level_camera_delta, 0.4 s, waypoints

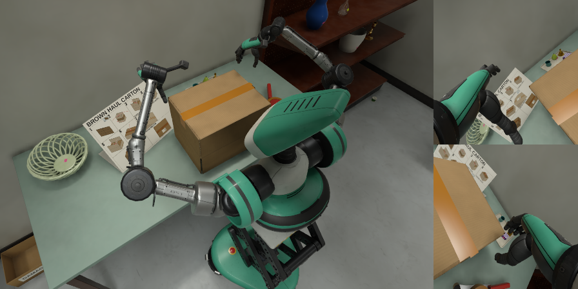R 146 735 1035, -1 100 1, -91 -1 42, 62, tips 15 9 124, 21 85 125, 4 85 125, -13 86 121, -28 88 109. L -220 655 770, -3 98 20, 41 20 -89, 96, tips 15 36 106, 21 -130 107, 4 -131 108, -12 -131 104, -31 -125 83. Base. Camera 1104, 0 80 60, 100 -1 0

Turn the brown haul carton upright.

R502501501500500500501t500501500i500500500m500499500r500499500l500500500 L501499500500500500500t500500500i500501500m500500500r500500500l500499500 B496551500
